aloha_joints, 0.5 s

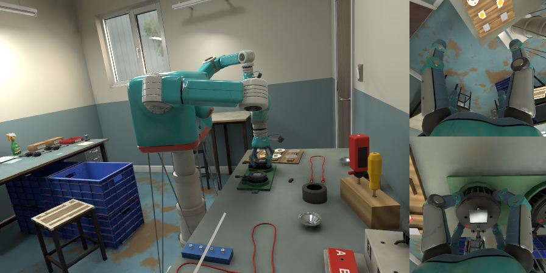R joints 85 9 -96 84 -95 68 59, 356 46 46, -1 -2 -100, -82 -57 2, 69, tips 0 -40 123, 42 0 123, 0 42 123, -41 0 123. L joints 78 104 -62 128 -68 91 -47, 314 395 319, -1 0 -100, 0 -100 0, 126, tips 0 73 123, 73 0 123, 0 -73 123, -73 0 123. Torso joints 512. Base. Camera 366 -1066 453, -22 95 -23, 97 20 -13
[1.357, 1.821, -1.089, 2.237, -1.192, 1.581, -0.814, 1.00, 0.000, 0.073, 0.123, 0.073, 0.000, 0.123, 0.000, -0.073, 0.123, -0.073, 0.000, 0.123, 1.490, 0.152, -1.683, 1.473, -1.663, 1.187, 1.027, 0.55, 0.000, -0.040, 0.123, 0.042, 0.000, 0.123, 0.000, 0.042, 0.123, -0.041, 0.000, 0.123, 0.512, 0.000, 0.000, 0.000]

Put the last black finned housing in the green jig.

[1.357, 1.821, -1.089, 2.237, -1.192, 1.580, -0.814, 1.00, 0.000, 0.073, 0.123, 0.073, 0.000, 0.123, 0.000, -0.073, 0.123, -0.073, 0.000, 0.123, 1.476, 0.142, -1.694, 1.458, -1.674, 1.176, 1.024, 0.48, 0.000, -0.041, 0.123, 0.043, 0.000, 0.123, 0.000, 0.044, 0.123, -0.042, 0.000, 0.123, 0.512, 0.000, 0.000, 0.000]
